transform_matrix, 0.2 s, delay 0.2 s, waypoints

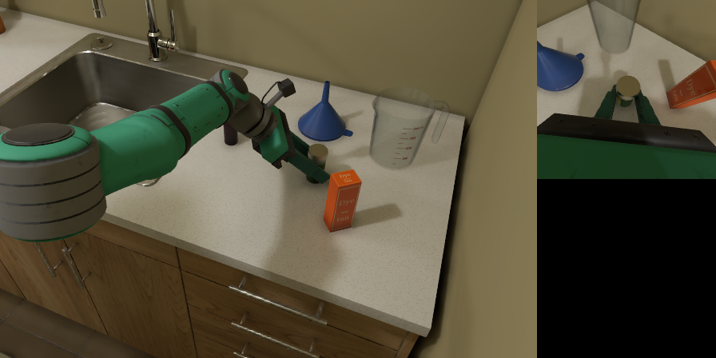R 657 588 29, 61 36 -71, 50 -86 0, 38. Camera 808 -103 678, -26 67 -70, 92 38 2
matrix: 0.613 0.504 0.608 0.657 0.358 -0.864 0.355 0.588 0.704 0.000 -0.710 0.029; gripper: 0.038

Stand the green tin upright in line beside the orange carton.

matrix: 0.612 0.505 0.609 0.656 0.357 -0.863 0.357 0.589 0.706 -0.001 -0.708 0.029; gripper: 0.000
